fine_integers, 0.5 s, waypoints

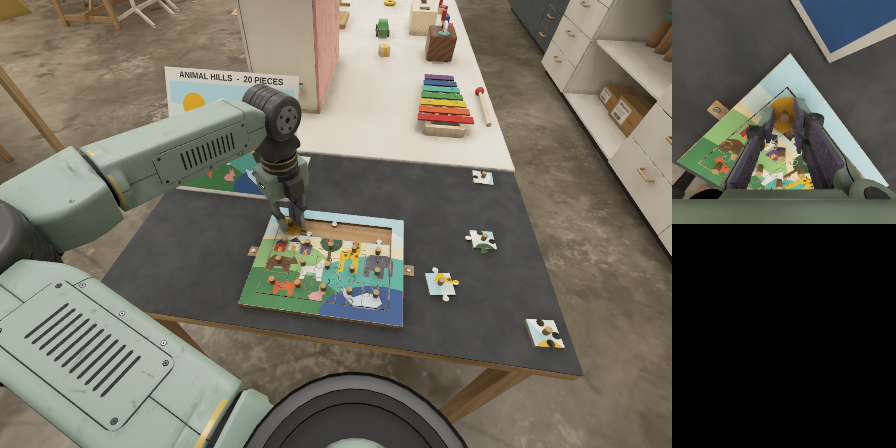R 656 174 33, 0 0 -100, 76 -66 0, 23. Base. Camera 233 12 529, 65 10 -75, 15 -99 0
65640,17441,3325,-28580,-13034,51,2348,0,0,0

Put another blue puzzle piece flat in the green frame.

65601,17381,4626,-28592,-13046,66,2632,6,1,-1
